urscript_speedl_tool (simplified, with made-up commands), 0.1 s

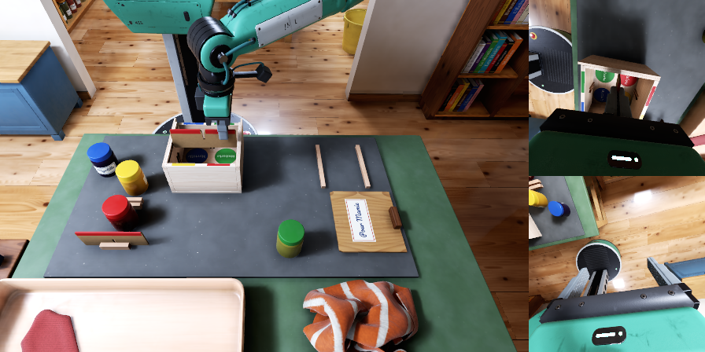R -600 264 653, 0 100 0, -100 0 2, 110. L -84 487 501, 0 100 0, 1 0 -100, 2. Camera 624, 1 79 61, 100 -1 0

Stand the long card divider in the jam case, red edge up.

right: speedl(in_tool([0.000, 0.000, 0.000, 0.00, 0.00, 0.00]), a=5)
right: rq_move(0)
left: speedl(in_tool([0.000, 0.001, 0.098, 0.00, 0.00, 0.00]), a=5)
left: rq_move(255)
